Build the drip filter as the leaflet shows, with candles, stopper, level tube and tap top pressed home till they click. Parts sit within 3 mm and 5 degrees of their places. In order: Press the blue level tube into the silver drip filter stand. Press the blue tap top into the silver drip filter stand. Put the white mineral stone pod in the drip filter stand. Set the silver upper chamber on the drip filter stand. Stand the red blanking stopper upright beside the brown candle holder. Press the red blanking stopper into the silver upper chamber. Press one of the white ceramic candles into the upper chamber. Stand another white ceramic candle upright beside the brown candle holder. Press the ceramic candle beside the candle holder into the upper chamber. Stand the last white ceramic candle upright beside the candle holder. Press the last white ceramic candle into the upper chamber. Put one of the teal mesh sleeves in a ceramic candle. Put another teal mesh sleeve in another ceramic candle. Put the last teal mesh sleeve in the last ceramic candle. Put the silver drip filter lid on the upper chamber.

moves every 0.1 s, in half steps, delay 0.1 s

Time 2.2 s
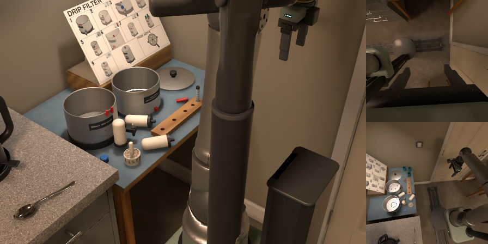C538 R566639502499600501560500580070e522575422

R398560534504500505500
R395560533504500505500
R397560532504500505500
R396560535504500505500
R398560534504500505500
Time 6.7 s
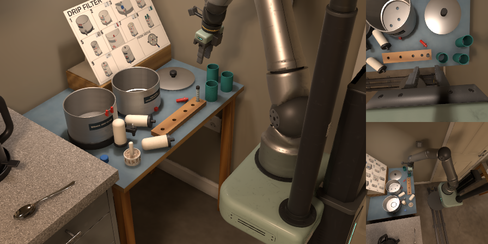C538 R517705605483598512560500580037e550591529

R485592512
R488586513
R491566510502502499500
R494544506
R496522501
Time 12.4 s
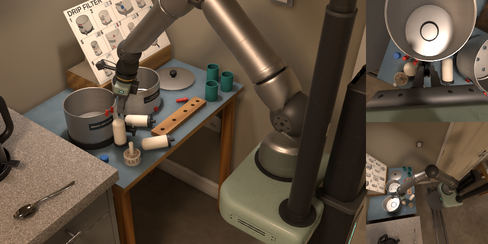C538 R446725559479598502512501599013e514606523

hold
R500494500500500500519
hold
hold
hold
hold
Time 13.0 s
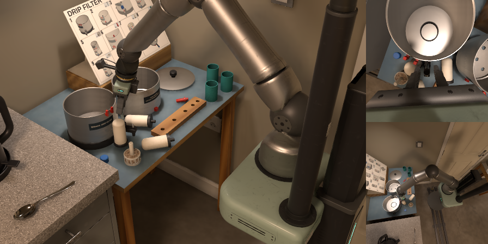C538 R446724559479598502512501599032e515605523

hold
R500470500
R499434496500500500518
R494410483501502502500
R485408463501506502500
R473446431502512506500
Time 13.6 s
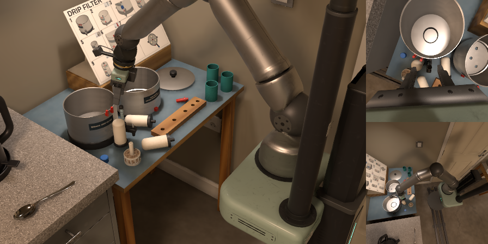C538 R444707555478598503515501599050e520596515

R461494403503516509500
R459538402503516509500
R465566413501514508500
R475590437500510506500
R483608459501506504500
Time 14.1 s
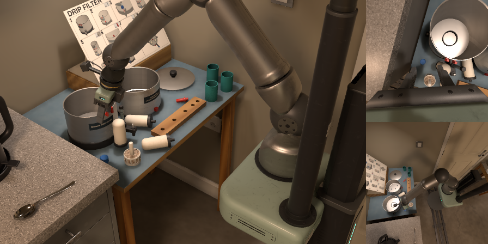C538 R435715532472596508527500596050e514596504

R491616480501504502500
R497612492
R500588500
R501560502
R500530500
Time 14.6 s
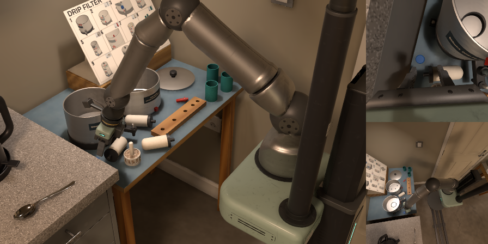C538 R434743528471595509529500596050e499611506

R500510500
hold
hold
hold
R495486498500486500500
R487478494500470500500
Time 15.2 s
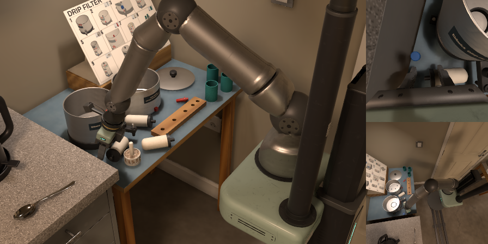C538 R434746528471595509529500596050e497614507

R478488493500456500500
R473506489500446500500
R470512487500442500500
R472510487500444500500
R478508491499456503500
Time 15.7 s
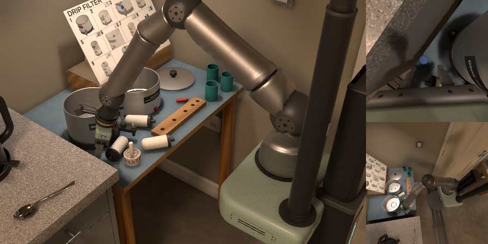C538 R427745525470595494481500598050e501619522

R485506495499468503500e501524527
R492502496500482500500e499512509
hold
hold
hold
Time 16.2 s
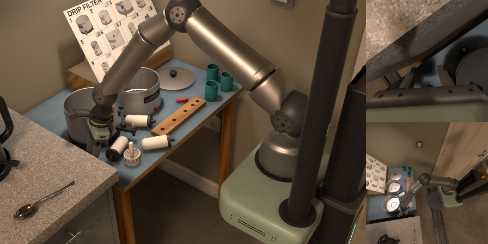C538 R424745524471595488461500592050e501623526

R497520499
R495538498
R495540498
R495530498
R497516499
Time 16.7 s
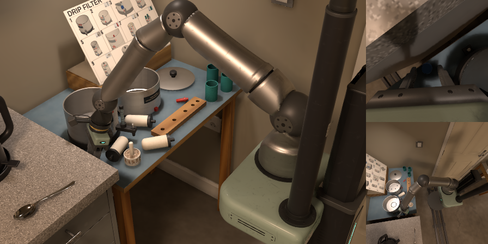C538 R423752524472595488461500592050e499627526

hold
hold
R500500500500500500460
R500500500500500500460
R500500500500500500461
